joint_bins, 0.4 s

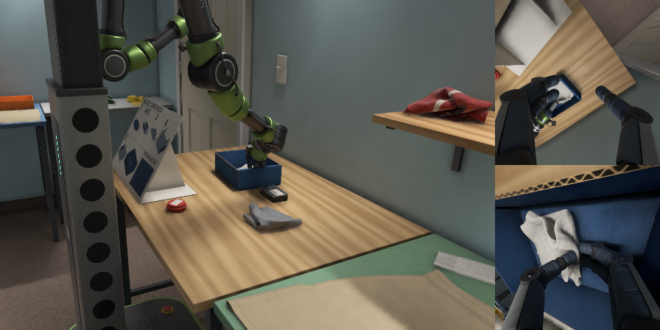R joints -16 13 43 78 -60 64, 461 43 27, 3 42 -91, -6 -91 -42, 0, tips 0 -8 142, 12 9 145, -12 8 144. L joints 9 -16 138 -20 -87 -154, 376 309 338, 0 0 -100, 76 66 0, 54, tips 0 36 146, 12 -35 147, -12 -35 146. Torso joints 818. Base. Camera -278 -1198 537, 48 82 -32, 87 -50 3

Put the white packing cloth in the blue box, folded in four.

114 123 153 83 144 175 7 128 114 134 128 140 133 128 140 132 128 128 128 128 128 128 111 128 128 128 128 128 128 128 128 128 128 128 128 128
